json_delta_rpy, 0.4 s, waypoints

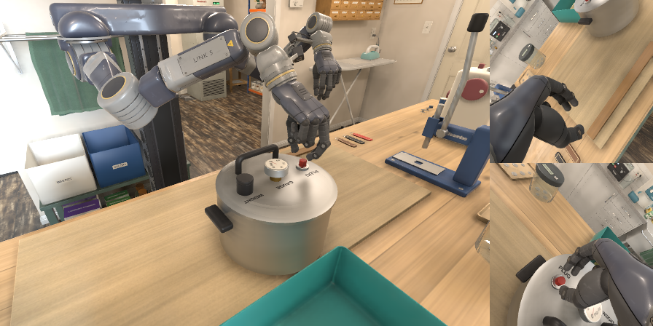R 635 89 204, 0 -1 -100, 96 27 0, 24, tips 15 27 125, 24 66 126, 6 66 125, -10 41 64, -22 39 57. L 362 433 205, -1 0 -100, -91 41 1, 31, tips 15 -24 124, 24 -70 126, 6 -70 126, -10 -40 66, -21 -39 60. Base. Camera 966 -279 450, -72 48 -50, 55 83 0

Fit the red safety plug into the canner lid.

{"right": {"position": {"x": -17.3, "y": -33.1, "z": 37.0}, "rotation": {"roll": 0.2, "pitch": -0.3, "yaw": -0.1}, "grip": 0.62, "thumb": {"thumb_x": 0.0, "thumb_y": -17.4, "thumb_z": 0.0}, "index": {"index_x": -0.2, "index_y": 17.5, "index_z": 0.0}, "middle": {"middle_x": 0.0, "middle_y": 17.8, "middle_z": 0.0}, "ring": {"ring_x": 0.0, "ring_y": -0.2, "ring_z": 2.1}, "little": {"little_x": 0.1, "little_y": -0.2, "little_z": 2.6}}, "left": {"position": {"x": -0.2, "y": 0.4, "z": -0.1}, "thumb": {"thumb_x": 0.2, "thumb_y": -0.6, "thumb_z": -0.1}, "middle": {"middle_x": -0.1, "middle_y": 0.2, "middle_z": -0.9}, "ring": {"ring_x": 0.0, "ring_y": 0.0, "ring_z": -1.9}, "little": {"little_x": -0.6, "little_y": 0.2, "little_z": -0.7}}, "base": {"forward": -0.1, "left": -0.2, "turn_left": 0.0}}
